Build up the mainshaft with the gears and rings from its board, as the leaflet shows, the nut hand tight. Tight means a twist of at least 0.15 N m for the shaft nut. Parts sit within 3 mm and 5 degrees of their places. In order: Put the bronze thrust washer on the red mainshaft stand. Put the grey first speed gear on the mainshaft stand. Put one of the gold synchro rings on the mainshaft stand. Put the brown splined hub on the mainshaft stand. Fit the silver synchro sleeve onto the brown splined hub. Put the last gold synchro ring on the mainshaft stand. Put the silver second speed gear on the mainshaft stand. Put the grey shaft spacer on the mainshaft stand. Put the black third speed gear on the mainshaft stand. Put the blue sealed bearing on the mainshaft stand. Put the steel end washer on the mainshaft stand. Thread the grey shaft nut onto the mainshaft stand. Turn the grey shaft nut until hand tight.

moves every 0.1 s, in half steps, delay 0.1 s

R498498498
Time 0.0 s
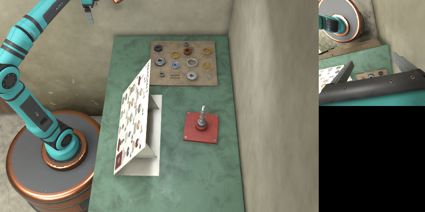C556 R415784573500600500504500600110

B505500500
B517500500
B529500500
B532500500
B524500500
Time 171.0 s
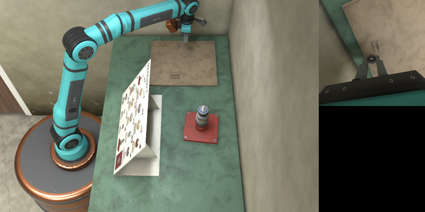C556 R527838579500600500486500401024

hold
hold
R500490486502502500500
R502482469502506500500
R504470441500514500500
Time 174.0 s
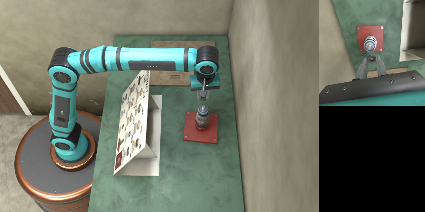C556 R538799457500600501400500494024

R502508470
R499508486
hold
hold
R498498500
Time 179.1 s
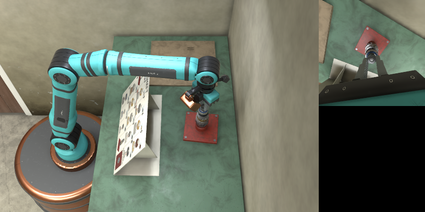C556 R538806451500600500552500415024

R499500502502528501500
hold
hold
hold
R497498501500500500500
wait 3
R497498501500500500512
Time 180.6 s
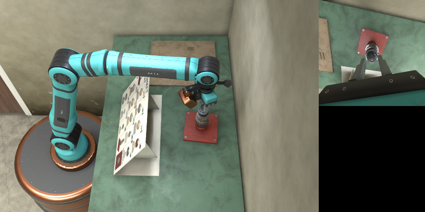C556 R538806452500600500537500407036

R497500501501424498500
R497500501500394500500
R497500501500374500500
R499500501500368500500
R497500499499366498500
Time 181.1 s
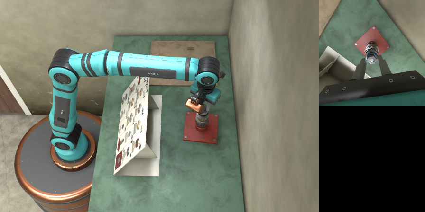C556 R538806452500600500588501452036

R498498501499366498500
R498498500500364498500
R498500500500364500500
R498500500500364500500
R497500501500366500500
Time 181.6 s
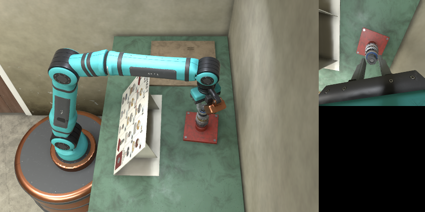C556 R538807452500600500586500551036

R499500502501366498500
R499500501501366499500
R498500501499364498500
R498500501499364498500
R496498500500366500500
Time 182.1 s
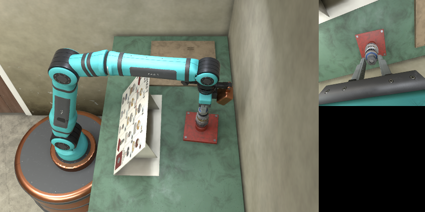C556 R538807452500600500501500600036

R498498500500366500500
R498498499500366500500
R497498501500364500500
R497498500500364500500
R498498501500366500500
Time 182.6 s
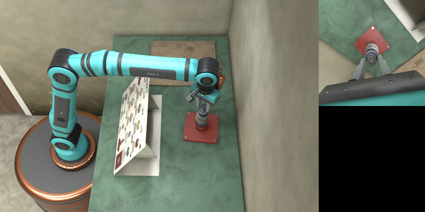C556 R538807452500600500414500552036

R498498501500366500500
R498498500500366500500
R498498500500364500500
R498498502500368500500
R499498502499396502500
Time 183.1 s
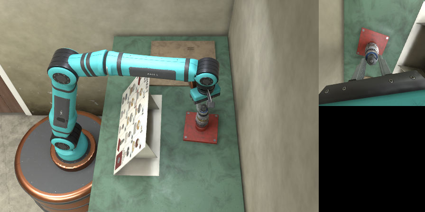C556 R538808452501600500412501453036

R499498502499434502500
R499498501500468500500
hold
R497496500
R497496500500500500465
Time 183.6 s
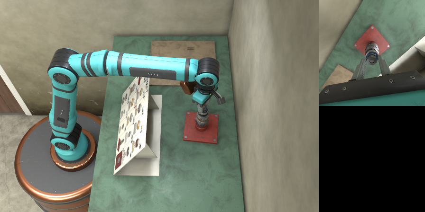C556 R538808452500600500437500422036

hold
hold
hold
R498498501500502500500
R498498501500518500500
R498498501500542500500
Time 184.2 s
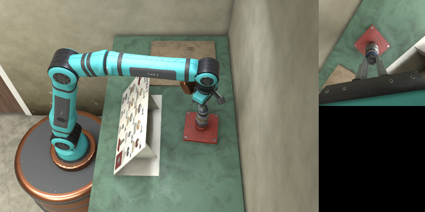C556 R538808452500600500437500422024

R498498501500576500500
R497498500500606500500
R497498500500626500500
R497498501500634500500
R498498499500634500500
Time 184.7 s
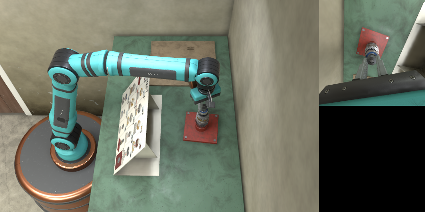C556 R538808452500600500404500471024

R498498500500634500500
R496498500500634500500
R496498501500636500500
R496498500500636500500
R496498501500636500500
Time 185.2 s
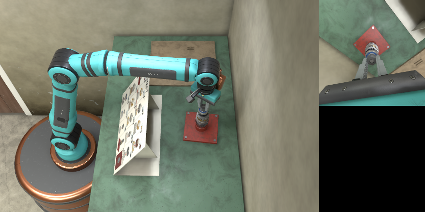C556 R538808452500600500426500567024

R497498500500634500500
R496498500500634500500
R496498501500634500500
R496498502500636500500
R496498501500636500500
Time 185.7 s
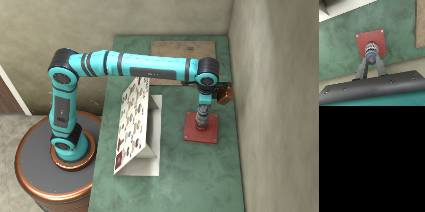C556 R538808452500600500520500598024

R496498502500634500500
R497498502500634500500
R496498502500634500500
R496498502500636500500
R497498503500636500500
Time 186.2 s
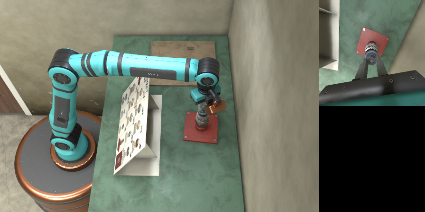C556 R538808451500600500594500533024

R498498502500636500500
R496498502502634500500
R497498503502634499500
R496498502500632500500
R497498503500604500500
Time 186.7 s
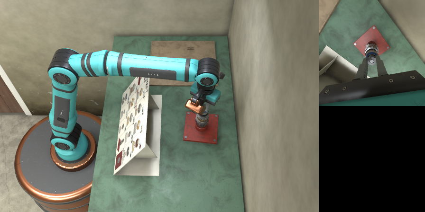C556 R538808451500600500577500436024

R499498502500566500500
R499498502500532500500
hold
hold
hold
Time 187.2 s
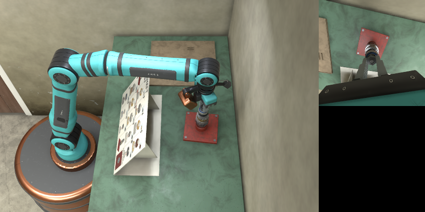C556 R538808451500600500536500407024

R497498501500500500512
hold
hold
hold
R497496501500498500500
R497496501500482500500
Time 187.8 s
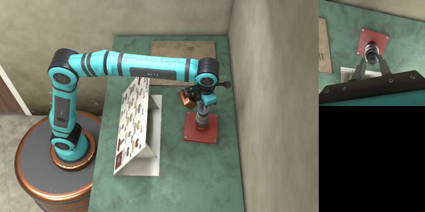C556 R538808452500600500536500407036

R497498501500458500500
R497498501501424498500
R499498502501394498500
R497496501500374500500
R500498500500368500500
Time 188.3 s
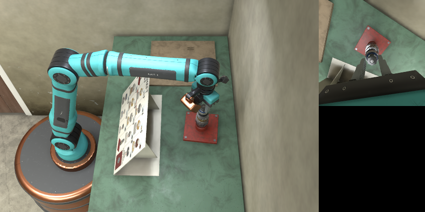C556 R538808452500600500569500428036

R498498501500366500500
R498498501499364498500
R496496501500364498500
R498496500500364498500
R498498500500366500500
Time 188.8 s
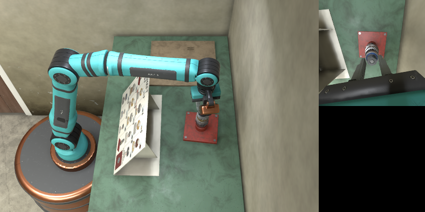C556 R538808452500600500597500522036

R498498499500366500500
R497498500500366500500
R499496501500366497500
R498498501501364497500
R498498501500364500500
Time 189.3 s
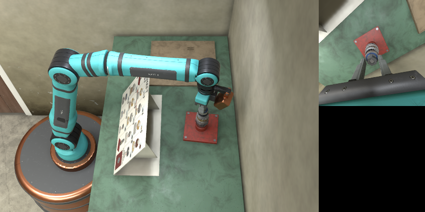C556 R538808452500600500531500595036

R498498500500366500500
R498498502500366500500
R497496501500366500500
R497496501500364500500
R497498500500364500500
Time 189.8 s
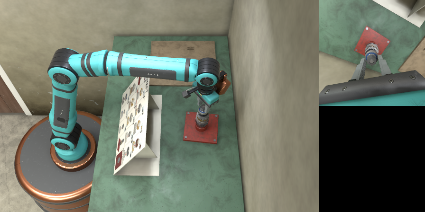C556 R538808452500600500434500575036

R498498501500366500500
R498498501500366500500
R498498500500366500500
R498498500500364500500
R498498500500368500500
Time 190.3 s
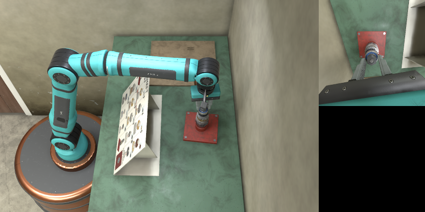C556 R538808452500600500402500482036

R497498501500396500500
R497498501500434500500
R499498501500468500500
hold
hold
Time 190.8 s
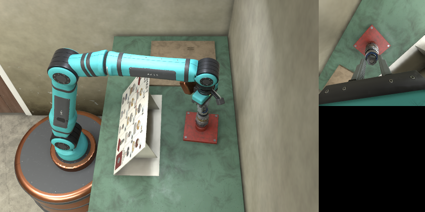C556 R538808452500600500436501423036

R497496500498500501465
hold
hold
hold
R498496501500502500500
R498496501500518500500
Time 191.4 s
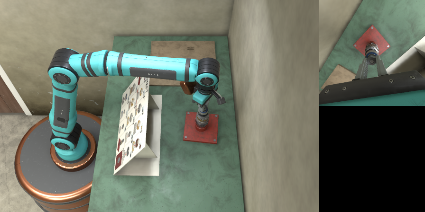C556 R538808452500600500437500422024

R497496500500542500500
R497496500500576500500
R497496500500606500500
R497498500500626500500
R497498501500634500500
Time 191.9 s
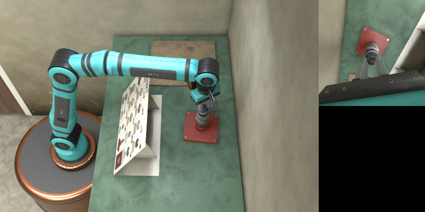C556 R538808452500600500408500461024

R498498501500634500500
R496498500500634500500
R496498500500634500500
R496498501500636500500
R496498500500636500500
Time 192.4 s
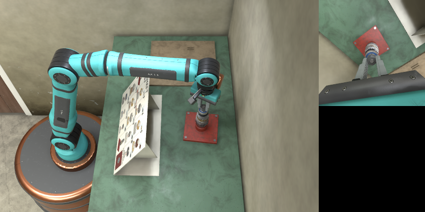C556 R538808452500600500419500559024

R497498500500636500500
R497498500500634500500
R496498500500634500500
R496498501500634500500
R496498502500636500500
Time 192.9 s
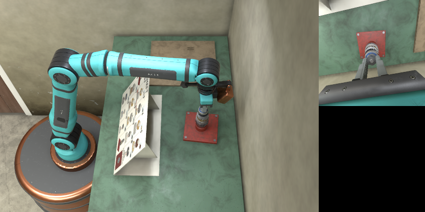C556 R538808452500600500509500600024

R496498501500636500500
R496498502500636500500
R496498501500634500500
R496498502500634500500
R496498502500634500500
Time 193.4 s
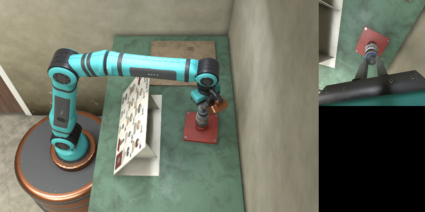C556 R538808451500600500590500543024

R497498501500636500500
R496498501500636500500
R496498502500636500500
R496498501500634500500
R496498502500632500500
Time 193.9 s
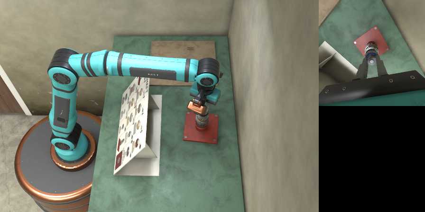C556 R538808451500600500583500444024

R497496503500604500500
R499496502500566500500
R497496501500532500500
hold
hold
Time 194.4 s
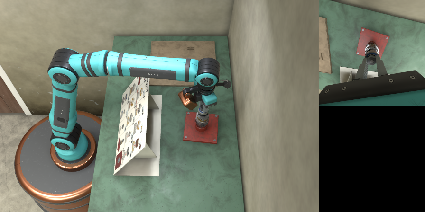C556 R538808452500600500537500407024

hold
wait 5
R497496501500500500512
hold
hold
hold
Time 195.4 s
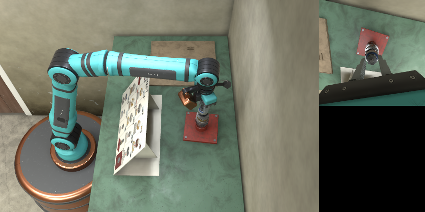C556 R538808452500600500536500407036

R497498501500492500500
R497498501500470500500
R497496501500442500500
R497498501500408500500
R497498501500384500500
R497498500501370498500
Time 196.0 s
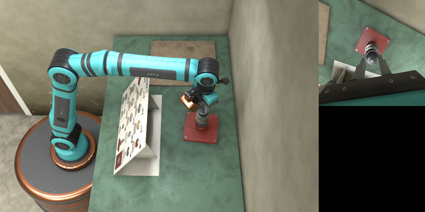C556 R538808452500600500563500422036

R498496501502366499500
R498496501500364500500
R498498501499364498500
R498498500500364498500
R498498500500366498500
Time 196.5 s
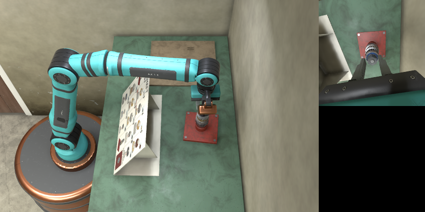C556 R538808452500600500599500512036

R498498499500366500500
R497498501500366500500
R499496501500366500500
R498496501499366498500
R498498501499364498500
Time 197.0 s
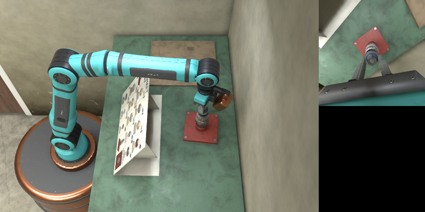C556 R538808452499600500541500591036

R498498500500364500500
R498498500500364500500
R498498500500366500500
R497498501500366500500
R497496500500366500500
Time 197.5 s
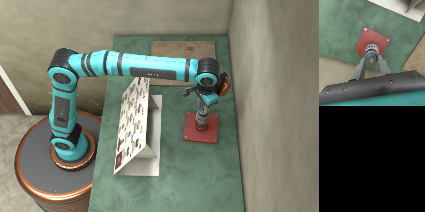C556 R538808451500600500442500582036

R499498501500366500500
R498498501500364500500
R498498501501364502500
R498496500500364502500
R498498500500366500500
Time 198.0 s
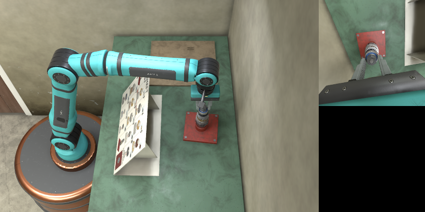C556 R538808452500600500400500492036

R498498501500380500500
R497498501500416500500
R499498502500452500500
R499498501500480500500
hold
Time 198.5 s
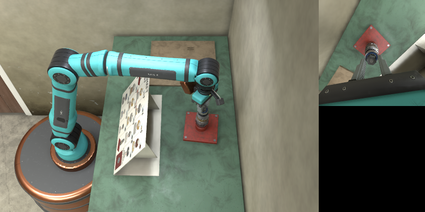C556 R538808452500600500435500424036

hold
R497496500500500500465
hold
hold
R498498501
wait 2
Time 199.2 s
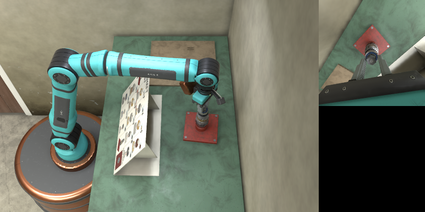C556 R538808451500600500437500422034

hold
hold
R497498500500508500500
R497498500500530500500
R497498500500560500500
R497498500500592500500
